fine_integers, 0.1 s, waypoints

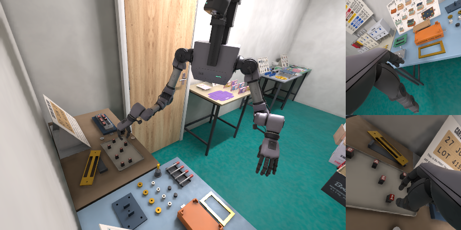R 502 -427 69, 0 0 -100, 74 -68 0, 10, tips 15 29 124, 22 64 126, 5 44 74, -11 40 66, -27 38 60. L 487 386 198, 0 0 -100, -100 0 0, 96, tips 15 12 123, 26 -105 124, 5 -106 125, -16 -106 122, -40 -102 103. Base. Camera 1214 162 795, -81 -29 -51, -38 92 8
50221,-42679,6923,28758,12603,-93,983,1469,2918,12440,2199,6434,12583,500,4368,7389,-1133,4025,6552,-2704,3761,5972,48703,38632,19830,-22211,22195,12,9600,1502,1198,12309,2592,-10543,12444,500,-10619,12530,-1612,-10634,12168,-3972,-10202,10318,0,0,0

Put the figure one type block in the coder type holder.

50654,-41857,5123,28759,12641,-28,992,1474,2896,12444,2190,6441,12582,500,4400,7218,-1157,4061,6528,-2705,3760,5982,48677,38596,19836,-22223,22207,-16,9600,1500,1194,12310,2592,-10540,12445,500,-10616,12531,-1612,-10633,12168,-3972,-10201,10319,-69,4,6
